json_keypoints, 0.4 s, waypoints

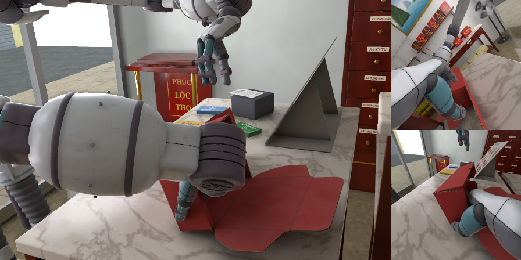R 704 -144 53, -47 0 -88, 1 100 -1, 3, tips 22 50 152, 29 74 153, 6 73 151. L 656 196 239, 20 -28 -94, 14 96 -26, 80, tips 21 -8 153, 30 -107 155, 6 -108 154. Base. Camera 1013 -736 482, -39 85 -36, 92 40 -6
{"right": {"points": [760.6, -143.8, 158.9, 703.7, -155.8, 53.4, 703.9, -132.6, 53.2], "thumb": [21.7, 49.8, 151.7], "index": [29.4, 74.0, 152.8], "middle": [5.5, 72.9, 151.3]}, "left": {"points": [631.2, 229.6, 351.5, 662.7, 243.4, 226.2, 648.9, 148.1, 251.9], "thumb": [21.4, -7.6, 153.5], "index": [29.8, -106.8, 154.6], "middle": [5.9, -108.4, 154.5]}, "base": [0.0, 0.0, 0.000]}

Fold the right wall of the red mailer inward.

{"right": {"points": [740.1, -142.5, 168.5, 714.5, -153.9, 51.4, 714.6, -133.9, 51.1], "thumb": [22.5, 75.1, 140.4], "index": [29.3, 67.1, 150.6], "middle": [6.5, 58.9, 143.5]}, "left": {"points": [649.2, 343.0, 303.5, 660.7, 328.5, 175.0, 660.5, 241.7, 223.1], "thumb": [21.7, -8.0, 153.4], "index": [29.8, -108.0, 154.6], "middle": [5.8, -108.3, 154.4]}, "base": [0.0, 0.1, 0.000]}
